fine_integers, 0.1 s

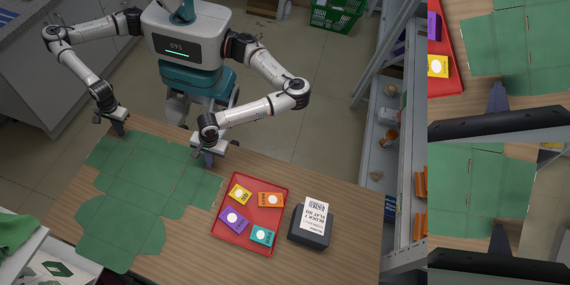R 429 -161 12, 0 -1 -100, -2 -100 1, 0. L 434 245 12, 0 1 -100, -1 -100 -1, 0. Base. Camera 933 464 1004, -50 -20 -84, -36 93 -1
42944,-16139,1210,31333,-247,-21,0,43393,24531,1208,-31355,136,27,0,0,0,0

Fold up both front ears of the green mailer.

42834,-15526,1210,31420,-111,-1,0,43275,23742,1208,-31376,158,37,0,-7,0,1
